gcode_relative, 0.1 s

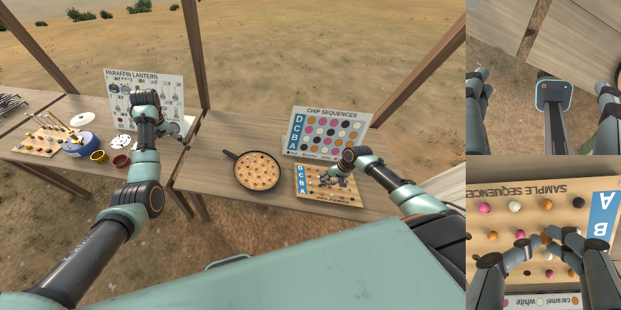R 370 -568 86, 0 0 -100, 41 91 0, 5, tips 0 -11 145, 12 11 146, -12 11 146. L 628 150 267, 0 0 -100, 0 -100 0, 126, tips 0 75 145, 12 -74 147, -12 -74 147. Base. Camera 127 -20 793, 59 -14 -79, -23 -97 0

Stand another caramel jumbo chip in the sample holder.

T1 G91 G1 X-7.6 Y-23.6 Z-1.1 A0.0 B0.0 C0.0 S0.0
